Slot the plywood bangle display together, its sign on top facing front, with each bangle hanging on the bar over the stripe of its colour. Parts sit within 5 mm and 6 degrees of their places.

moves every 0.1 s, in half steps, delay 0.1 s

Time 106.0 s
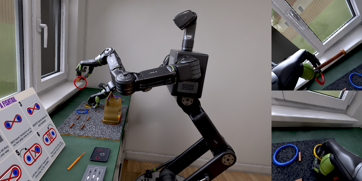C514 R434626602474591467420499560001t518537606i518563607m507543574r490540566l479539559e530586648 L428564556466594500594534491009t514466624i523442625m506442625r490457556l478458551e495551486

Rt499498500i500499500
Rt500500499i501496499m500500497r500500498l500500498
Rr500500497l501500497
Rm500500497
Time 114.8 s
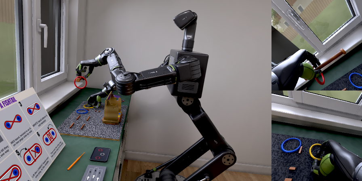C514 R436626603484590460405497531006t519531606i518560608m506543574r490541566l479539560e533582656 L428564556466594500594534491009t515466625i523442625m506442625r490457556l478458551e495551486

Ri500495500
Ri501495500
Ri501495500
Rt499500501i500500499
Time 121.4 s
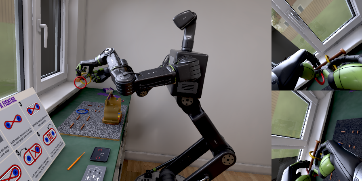C514 R434562566421508440455558568000t519533607i520552608m506544568r490541560l478540554e524591622 L428564556466594500594534491009t515466625i523442625m506442625r490457556l478458551e494551485

R492508473493498521500
R494506479495498518500
R499502488
hold
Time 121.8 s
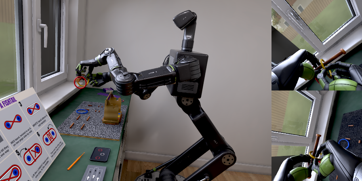C514 R432564561421495439447554565000t519533607i520552608m506544568r490541560l478540554e527594620 L428564556466594500594534491009t515466625i523442625m506442625r490457556l478458551e494551486

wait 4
R501498502
hold
hold
R502498501
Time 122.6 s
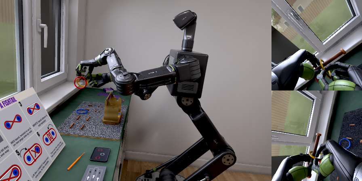C514 R432564561421495439446553565000t519533607i520552608m506544568r490541560l478540554e527594620 L428564556466594500594534491009t515466625i523442625m506442625r490457556l478458551e494551486

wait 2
R502500499502500501500
R501502498504500501500
R501502498508500500500
R502500499508500500500i500498499
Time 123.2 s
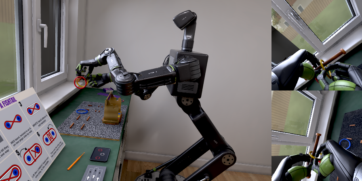C514 R432565560421495439446552566000t519533607i520552608m506544568r490541560l478540554e527594620 L428564556466594500594534491009t515466625i523442625m506442625r490457556l478458551e494551485

R502500501506500500500t500501500i500499500
Rt500499500i500501500
Rt500496501i500503500
Rt500494501i500506500
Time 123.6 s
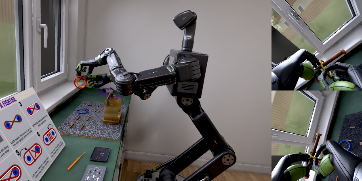C514 R432565560421498439446549568000t519533607i520552608m506544568r490541560l478540554e526593620 L428564556466594500594534491009t515466625i523442625m506442625r490457556l478458551e494551485

Rt499494500i498512500m500500503r500500502l500500502
Rt499498499m500499505r500498503
Rr500498503
R504498501m500500503r500499503l500500502
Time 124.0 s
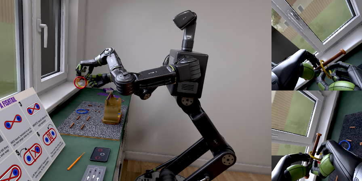C514 R432565560421498439446549568012t518527607i518564608m506544571r490540562l478540556e526593620 L428564556466594500594534491009t515466625i523442625m506442625r490457556l478458551e494551485

R515498508t500501500m500500502r500501503e504500513
R526498519i500501500l501499503
R536502529
R537510535
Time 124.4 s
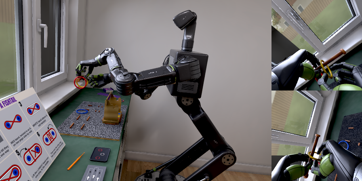C514 R435565563421498439446549568011t518528607i518565608m506543574r490540566l478539559e529595625 L428564556466594500594534491009t515466625i523442625m506442625r490457556l478458551e495551485

R529524535e543520525
R515534529e545524510
R504524515e530516502
R502508506
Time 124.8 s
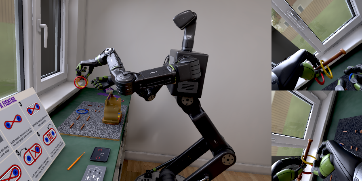C514 R440570569421498438446549568011t518528607i518566608m506543574r490540566l479539559e537598628 L428564556466594500594534491009t515466625i523442625m506442625r490457556l478458551e495551485

hold
R502498499
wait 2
R501498498
hold
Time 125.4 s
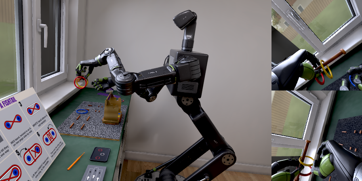C514 R440572570421498439446549568011t518528607i518566608m506543574r490540566l479539559e538599628 L428564556466594500594534491009t515466625i523442625m506442625r490457556l478458551e495551485

hold
hold
R499500504508494500500e502500506
R498502509516486499500e501498516
R496506514525478499500e492484544
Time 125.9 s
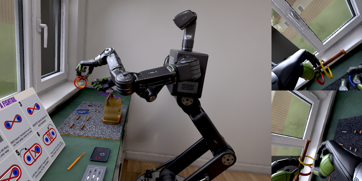C514 R439572570422500437445548568011t518528607i518566608m506543574r490540566l479539559e538599628 L428564556466594500594534491009t515466625i523442625m506442625r490457556l478458551e495551485

R493506519533472499500
R491510519535468498500
R492512517535468498500
R494514514533470499500
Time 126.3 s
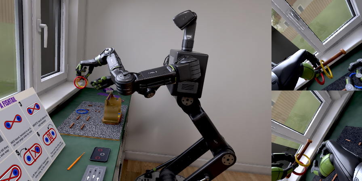C514 R438575573438518424430531564011t518528607i518566608m506543574r490540566l479539559e534591644 L428564556466594500594534491009t515466625i523442625m506442625r490457556l478458551e495551485

R494516514533472499500
R492520515535472498500
R492524515535470498500
R492528515535470498500
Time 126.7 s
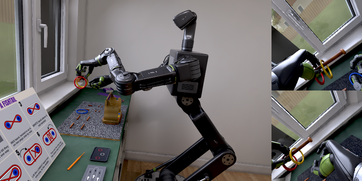C514 R437580576455539420418517554011t518528607i518566608m506543574r490540566l479539559e530580655 L428564556466594500594534491009t515466625i523442625m506442625r490457556l478458551e495551485

R493532512535470498500
R493538512535468498500e476450526
R493544512535470498500e476452519
R493546512535470498500e478462509
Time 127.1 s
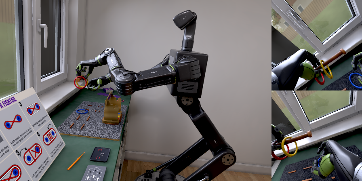C514 R435590580474560425407506537011t518528607i518566608m506543574r490540566l479539559e525570660 L428564556466594500594534491009t515466625i523442625m506442625r490457556l478458551e495551485

R493548510533470499500e477470500
R493554510533470499500
R495554510533472499500
R494558508535472498500
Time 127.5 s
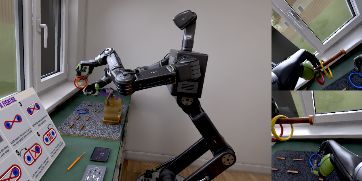C514 R434602583490578438401500516011t518528607i518566608m506543574r490540566l479539559e520565660 L428564556466594500594534491009t515466625i523442625m506442625r490457556l478458551e495551485

R494556508533472499500
R497544505527476499500
R499530504519484501500
hold
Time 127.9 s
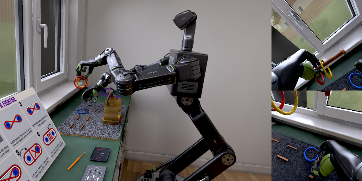C514 R433614585501590456400500498011t518528607i518566608m506543574r490540566l479539559e516563656 L428564556466594500594534491009t515466625i523442625m506442625r490457556l478458551e495551485

R502502499
hold
hold
hold
R501512483
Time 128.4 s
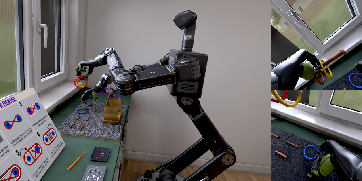C514 R433615586501590457400500496011t518528607i518566608m506543574r490540566l479539559e516563656 L428564556466594500594534491009t515466625i523442625m506442625r490457556l478458551e495551485

R501526466
R499532461
R498530465
R502528477
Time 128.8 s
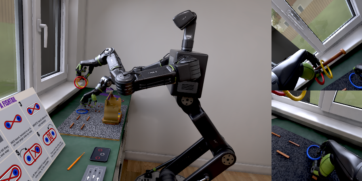C514 R432620580501590457400500496011t518528607i518566608m506543574r490540566l479539559e515566651 L428564556466594500594534491009t515466625i523442625m506442625r490457556l478458551e495551485

R503522489
R501518498e498504492
R501514498e496502493
R502510499e498502494
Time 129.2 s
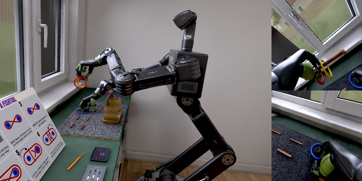C514 R432625577501590457400499496011t518528607i518566608m506543574r490540566l479539559e514569648 L428564556466594500594534491009t515466625i523442625m506442625r490457556l478458551e495551485

hold
Rt500505500i500495500
hold
Ri501495500
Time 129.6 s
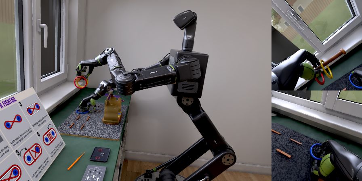C514 R431625577500591458400498496008t518531607i518563608m506543574r490540565l479539559e514569647 L428564556466594500594534491009t515466625i523442625m506442625r490457556l478458551e495551486

Rt500502500i501495500
Ri501495500
Rt500502500i500495500
Rt500503500i500495500
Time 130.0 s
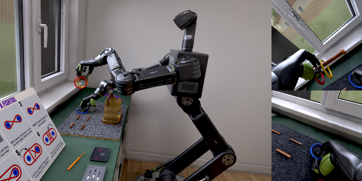C514 R431625577500591458400498496002t518534607i519558608m506543574r490540565l479539559e514569647 L428564556466594500594534491009t515466625i523442625m506442625r490457556l478458551e495551486

Rt500503500i501495500
Rt500503500i501496500
Rt500500499i500498499
Rt500502497i500497497m500500497r500501498l500500498
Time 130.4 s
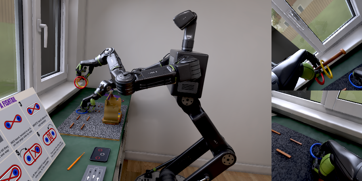C514 R431625577500591458400498496000t518536607i519554609m506543574r490540565l479539559e514569647 L428564556466594500594534491009t515466625i523442625m506442625r490457556l478458551e494551486

R506508500499500498500r500500497
Rt500505498i501496498m500500497l501500497
Rm500500497r500500497
R508502500m500500497l501501497
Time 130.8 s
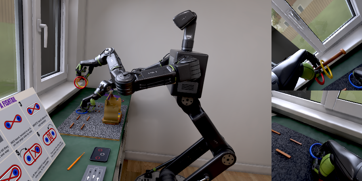C514 R431626577500591458400498496000t518535606i519553608m507543571r490541563l479539557e514569647 L428564556466594500594534491009t515466625i523442625m506442625r490457556l478458551e494551486

R508494500m500500497r500500497
R506482500
R502468499t501504499m500500497r500501497l500500498
R501458498t501502499i500497498m500501498r500501498l500501499
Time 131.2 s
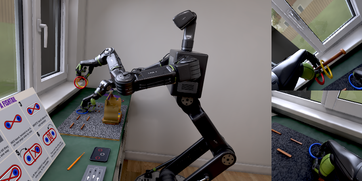C514 R432623577501591458400499496000t517536606i519554609m507543567r490541560l479540554e514567649 L428564556466594500594534491009t515466625i523442625m506442625r490457556l478458551e494551485

R502454499m500501500r499501500
R502462499l500500501
R502480499m500500502
hold
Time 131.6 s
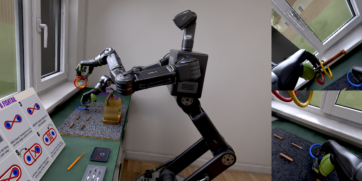C514 R432616577501591458400499496000t518535607i519553608m507544567r490542559l479541554e513565650 L428564556466594500594534491009t515466625i523442625m506442625r490457556l478458551e495551485

R502498499
hold
R500492500496502499500 L502498493500496500500
R499482498486508496500 L503498480500490500500
R499470496475514493500 L505498467500484500500
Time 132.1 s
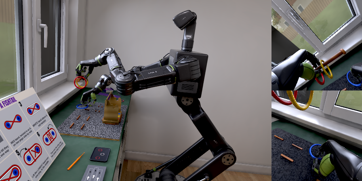C514 R432615577501590457400499497000t518535607i519553608m507544568r490542560l478540554e513565650 L428564555466594499594534492009t515466625i523442625m506442625r490457556l478458551e495551485

R498460494464518490500 L505496459500478500500
R497454497459520487500e510502514 L504496457500476500500
R498454499461520486500e510500514 L503498460500478500500
R496452499461520488500 L503498466500480500500
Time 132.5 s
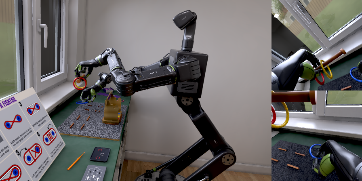C514 R431606575500574433401510510000t518535607i519553608m507544568r490542560l478540554e516566654 L428564546466594494594534508009t515466625i523442625m506442625r490457556l478458551e495552483

R496454501461520488500 L503498474500486500500
R495452504461520486500 L504498484500492500500
R495452506461520486500
R496450507459520487500
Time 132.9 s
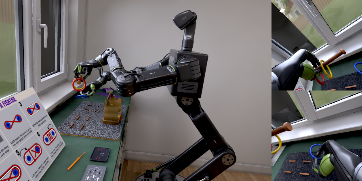C514 R429595575495552415405524520000t518535607i519553608m507544568r490542560l478540554e519568656 L429564542467594491593534517009t515466625i523442625m506442625r490457556l478458551e496552482

R496450509458518485500
R495450512458518485500
R495450512458518485500
R496450514461518486500e510504507
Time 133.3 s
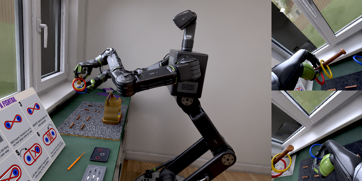C514 R428585577488527405411539522000t518535607i519553608m507544568r490542560l478540554e522569657 L429564542467594491593534517009t515466625i523442625m506442625r490457556l478458551e495552482

R494452516461516486500e511504509
R495452520461516486500
R495454520461516486500
R496452522459516487500
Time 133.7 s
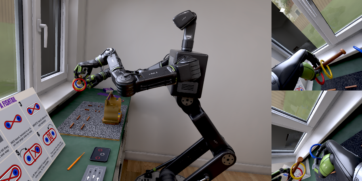C514 R426572582475496403419556518000t518535607i519553608m507544568r490542560l478540554e525571660 L429564542467594491593534516009t515466625i523442625m506442625r490457556l478458551e495552483

R497450524457514488500
R501456510463512488500
R509466481472510491500
R515480458482506495500
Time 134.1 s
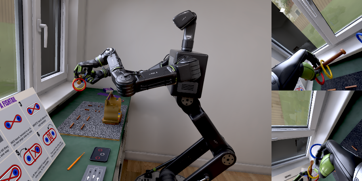C514 R425562585465472411427568508000t518535607i519553608m507544568r490542560l478540554e527574660 L429564542467594491593534516009t515466625i523442625m506442625r490457556l478458551e495552483

R517490449
R513496459
Re497504490
hold
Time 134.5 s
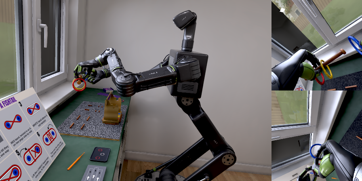C514 R427560577463468413428569505000t518535607i519553608m507544568r490542560l478540554e527577656 L429564542467594491593534516009t515466625i523442625m506442625r490457556l478458551e495552483

hold
R504498499
hold
hold
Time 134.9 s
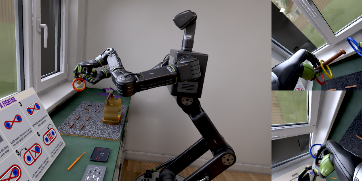C514 R427560577463468413428569505000t518535607i519553608m507544568r490542560l478540554e527577656 L429564542467594491593534516009t515466625i523442625m506442625r490457556l478458551e495552483

hold
R507498490
R513498480
R514498471
R512496469
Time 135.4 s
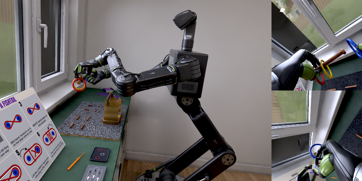C514 R429560574463468413428569505000t518535607i519553608m507544568r490542560l478540554e527579654 L429564542467594491593534516009t515466625i523442625m506442625r490457556l478458551e495552483

R508498471500502500500
R508496469
R510496468
R510496468
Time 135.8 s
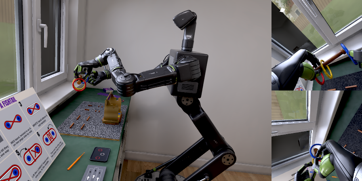C514 R430560567462468413428569506000t518535607i519553608m507544568r490542560l478540554e526583648 L429564542467594491593534516009t515466625i523442625m506442625r490457556l478458551e495552483

R510500468499498502500
R508502469498494507500e493502490
R506510477499490517500e491484511
R504514486497486524500e484464532
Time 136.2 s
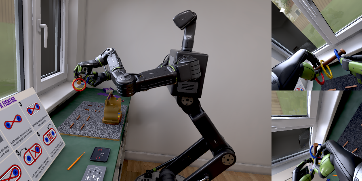C514 R432561561465466413427568504000t518535607i519553608m507544568r490542560l478540554e526584645 L429564542467594491593534516009t515466625i523442625m506442625r490457556l478458551e495552483

R505512490495486520500
R503506497498492513500
R501504498499496511500
R504502484496494509500e452414522
